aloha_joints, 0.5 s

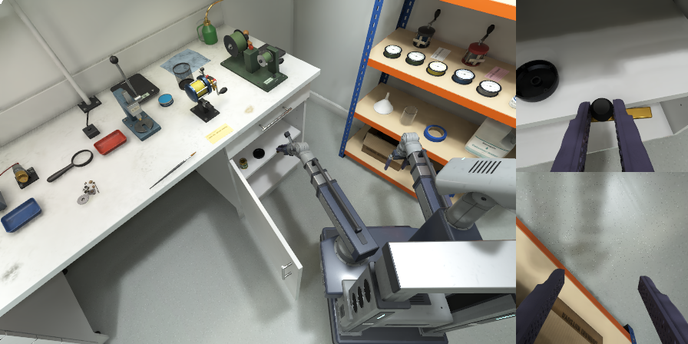R joints 0 51 51 0 -90 0, 551 -171 423, 0 0 -100, 0 100 0, 80. L joints 21 50 54 -16 -43 -156, 664 457 504, 61 44 -66, 61 -79 4, 23. Torso joints 172. Camera -368 459 1736, 57 8 -81, 2 -100 -9
[0.371, 0.050, 0.054, -0.275, -0.758, -2.723, 0.29, 0.002, 0.051, 0.051, 0.000, -1.571, -0.002, 1.00, 0.172]

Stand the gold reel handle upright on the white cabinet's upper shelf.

[0.416, 0.093, 0.097, -0.198, -0.782, -2.857, 0.22, 0.002, 0.051, 0.051, 0.000, -1.571, -0.002, 1.00, 0.172]
